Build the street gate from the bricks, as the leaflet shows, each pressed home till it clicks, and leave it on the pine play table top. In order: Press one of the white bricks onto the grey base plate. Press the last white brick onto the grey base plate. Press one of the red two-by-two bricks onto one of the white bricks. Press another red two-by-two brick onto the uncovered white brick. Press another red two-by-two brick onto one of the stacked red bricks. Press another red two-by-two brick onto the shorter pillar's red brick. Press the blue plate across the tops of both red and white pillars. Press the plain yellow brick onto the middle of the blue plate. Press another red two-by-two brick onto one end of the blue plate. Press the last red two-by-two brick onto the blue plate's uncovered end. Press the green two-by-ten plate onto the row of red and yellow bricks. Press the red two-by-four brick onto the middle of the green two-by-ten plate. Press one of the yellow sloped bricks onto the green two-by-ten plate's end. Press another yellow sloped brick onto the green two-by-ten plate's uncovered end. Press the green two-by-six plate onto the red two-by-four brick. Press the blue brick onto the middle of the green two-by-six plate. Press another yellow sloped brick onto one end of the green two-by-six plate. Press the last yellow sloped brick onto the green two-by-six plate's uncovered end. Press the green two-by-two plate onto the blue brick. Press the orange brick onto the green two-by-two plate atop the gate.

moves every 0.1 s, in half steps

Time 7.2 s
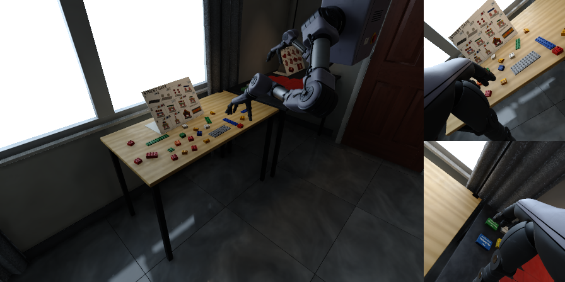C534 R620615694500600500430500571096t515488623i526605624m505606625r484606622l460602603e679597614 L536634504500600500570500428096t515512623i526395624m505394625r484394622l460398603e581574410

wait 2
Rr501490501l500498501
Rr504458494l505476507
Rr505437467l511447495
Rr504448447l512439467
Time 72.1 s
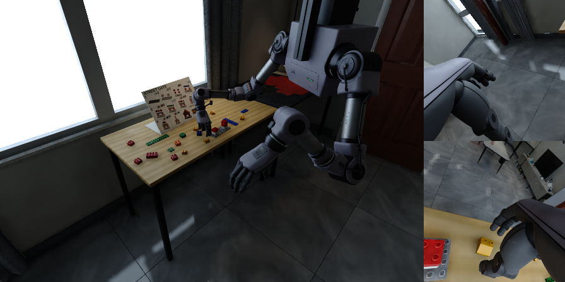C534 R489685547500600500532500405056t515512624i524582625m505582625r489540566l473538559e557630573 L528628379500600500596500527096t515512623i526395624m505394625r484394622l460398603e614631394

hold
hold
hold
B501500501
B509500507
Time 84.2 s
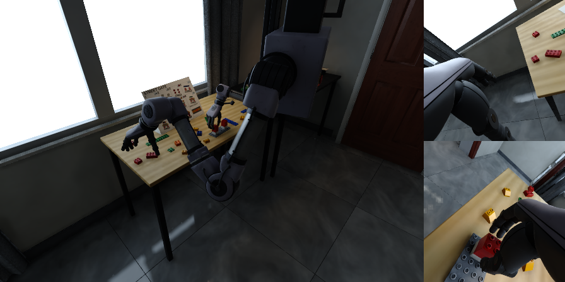C534 R503684565501600500435501424045t515517624i523577625m505577625r489540564l473538558e581635539 L433628424500600500590500456096t515512623i526395624m505394625r484394622l460398603e507631378

R500484500r500500502l500499502
R500470500
R500470500499500502500
R500476500
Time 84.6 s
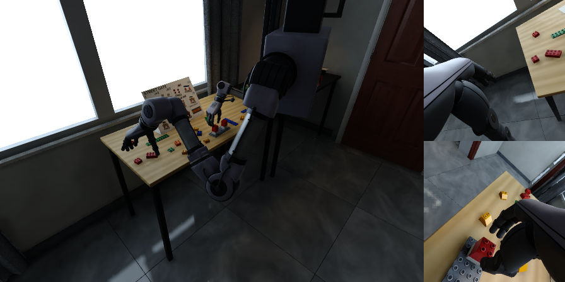C534 R503678564500600500435500424044t515517624i523576625m505576625r489540566l473538559e583634540 L433628424500600500590500456096t515512623i526395624m505394625r484394622l460398603e507631378

hold
hold
R500500500
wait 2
Rt500497501i501504501m500496498
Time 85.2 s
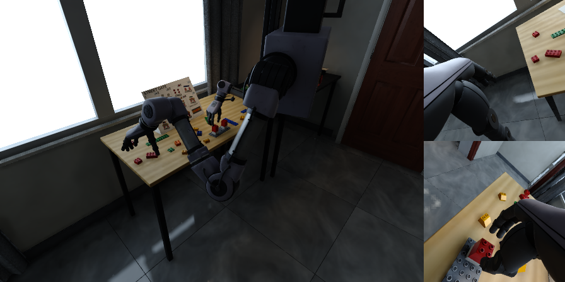C534 R503677564500600500435500424044t515517624i523576625m505576625r489540566l473538559e583634541 L433628424500600500590500456096t515512623i526395624m505394625r484394622l460398603e507631378

Rt499488502i501513502m500480487
Rt500478500i502522500m500472471
Rt500475498i502522498m500473458
Rt501482497i502516497m500487464
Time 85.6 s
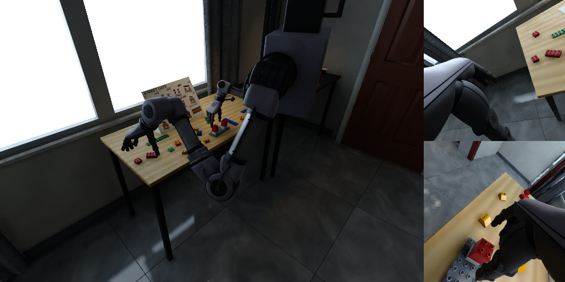C534 R503677564500600500435500424060t515497625i525597626m505548596r489540566l473538559e583634541 L433628424500600500590500456096t515512623i526395624m505394625r484394622l460398603e507631378

Rm500495482
Rt500497499m500498493
Rm500500497
Rt500505501i500497501
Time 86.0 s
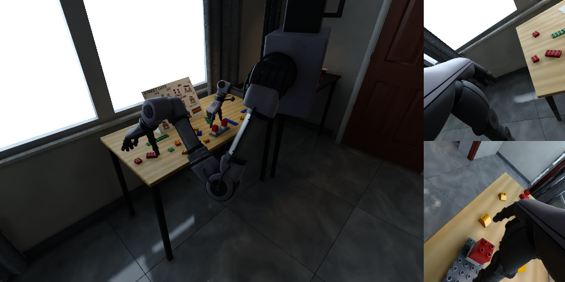C534 R503677564500600500435500424071t515488623i526605624m505543576r489540566l473538559e583634541 L433628424500600500590500456096t515512623i526395624m505394625r484394622l460398603e507631378

R506498509500502500500t500509501i499491501
R516494521500504500500t500511501i499488501
R532490544500508500500t500511500i499488500
R546486567500512500500t500511495i499490495
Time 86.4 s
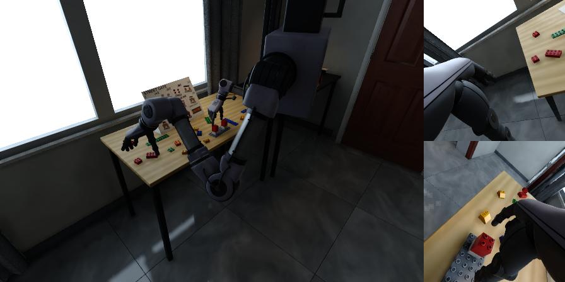C534 R506676569500600500433500426054t515500624i525593625m505544575r489540566l473538559e587632545 L433628423500600500590500456096t515512623i526395624m505394625r484394622l460398603e507631378

R558488584500514500500t500511490i499490491
R567494595500516500500t500511486i499490487
R572506599500518500500t500510488i499490488
R570520598500518500500t500505500i500495499m500500499
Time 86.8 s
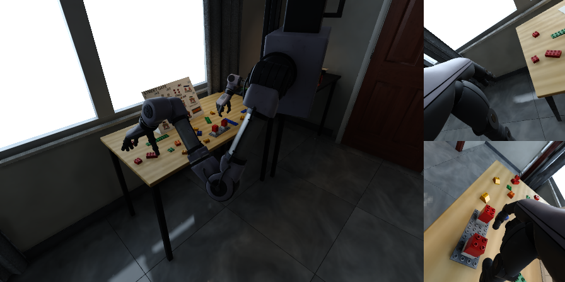C534 R520675589500600500424500435032t516514611i524578612m505544575r489540566l473538559e601621560 L433628424500600500590500456096t515512623i526395624m505394625r484394622l460398603e507631377

R558538584500516500500t500499500i500501500
R545552565500512500500t500501498i500499498
R532560544502508500500t501507497i500493496m500500499r500500499
R517556525502504500500t501519495i498482493m500500497r500500497l500500498
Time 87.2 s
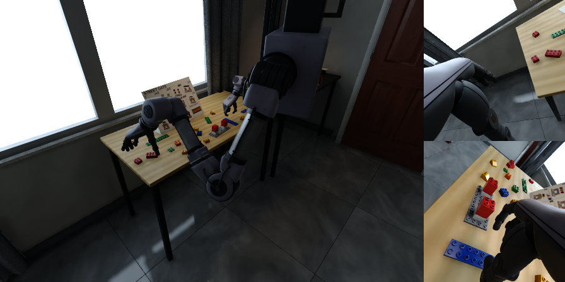C534 R530685604500600500418500442027t516517610i523575610m505544574r489540566l473538559e601618564 L433628424500600500590500456096t515512623i526395624m505394625r484394622l460398603e507631378

R506546509t500499499i500501500m500500501r500500501l500500501
R500532502t499496499i500503500r500500501l500500501
R500518500t499490500i501510502
hold
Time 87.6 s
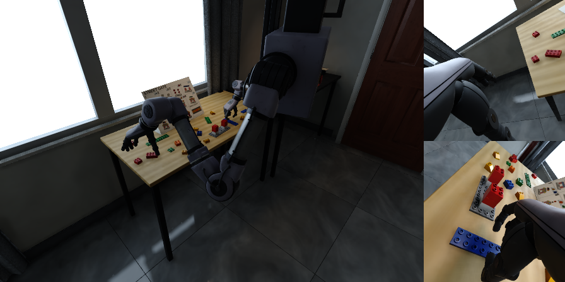C534 R531693606500600500418500443024t515519608i523573609m505544574r489540566l473538560e596620562 L433628423500600500590500456096t515512623i526395624m505394625r484394622l460398603e507631378

hold
R500500500
hold
R500508500
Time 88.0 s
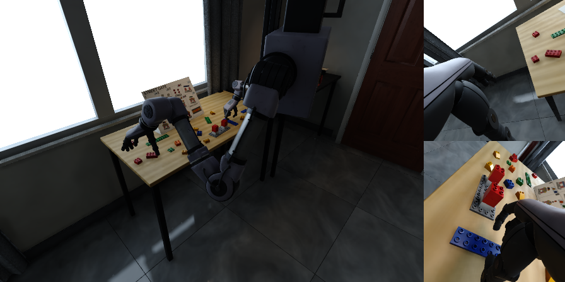C534 R531693606500600500418500443027t515517608i524575610m505544575r489540566l473538560e596620562 L433628424500600500590500456096t515512623i526395624m505394625r484394622l460398603e507631378

R500518500
R500528500
R500534500
R500528500
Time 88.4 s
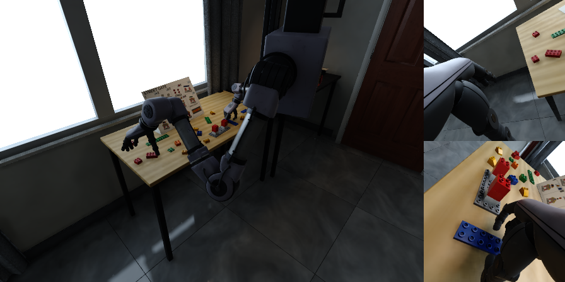C534 R531699606500600500418500443027t515517608i524575610m505544575r489540566l473538560e592621561 L433628423500600500590500456096t515512623i526395624m505394625r484394622l460398603e507631378

R500520500t500502500i500499500
R500510500t500506500i499496500
Ri499495500
hold
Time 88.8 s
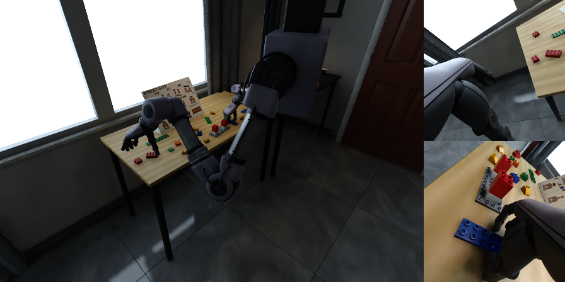C534 R531701606500600500418500443021t515522608i523572609m505544575r489540566l473538560e590621561 L433628424500600500590500456096t515512623i526395624m505394625r484394622l460398603e507631378

R502502500500502500500t500502500i499496500
Ri499496500
Rt500502500i499496500
Ri499496501
Rt501499500i500499500
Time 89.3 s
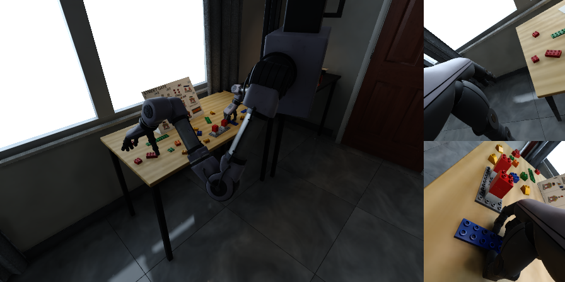C534 R531701606500600500418500443017t515524608i523567609m505544575r489540566l473538560e590621561 L433628424500600500590500456096t515512623i526395624m505394625r484394622l460398603e507631378

Rt501510497i499490496m500500498r500500498l500500498
Rt503520492i499482490m500500497r500500497
R500496500t503526489i498478486l500500497
R500488500i498478487m500500497r500500497
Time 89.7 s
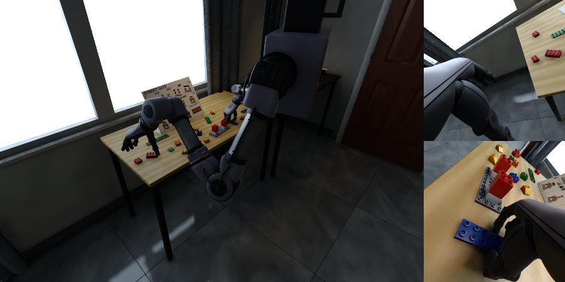C534 R531700606500600500418500443015t515525608i523566609m505544572r489540563l473538557e591621561 L433628423500600500590500456096t515512623i526395624m505394625r484394622l460398603e507631378

R500478500t504527488i498476486m500500497r500500497l500500498
R500468500m500500497l500500498
R497450495500510500500m500500497r500500497l500500498
R490428486500522500500t505527486i498476485m500500497l500500498
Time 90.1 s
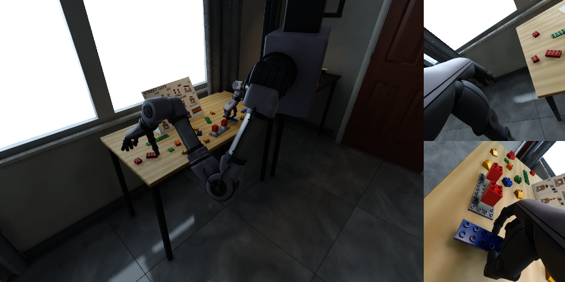C534 R531691605500600500415501448014t514526609i523566610m505544568r489540560l473538555e597620562 L433628424500600500590500456096t515512623i526395624m505394625r484394622l460398603e507631378

R483422471500540500500
R475432457500556500500m500500497r500501498l500501498
R468450448498564500500
R466464447499566502500i498476484m500500497r500501498l500501498
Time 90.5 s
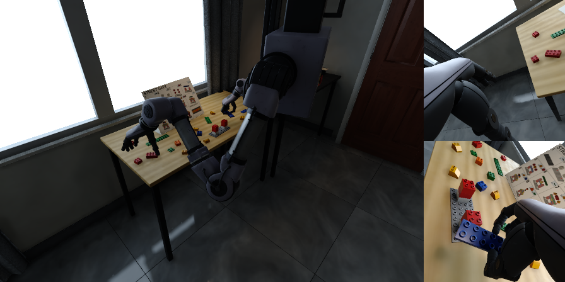C534 R525678596502600500401502487014t514526609i523566610m505544565r488541557l473539553e615617560 L433628424500600500590500456096t515512623i526395624m505394625r484394622l460398603e507631377

R464476447500568502500
R467486449500568502500
R465492449500570502500m500501499r500502499l500501499
R467496451500568500500
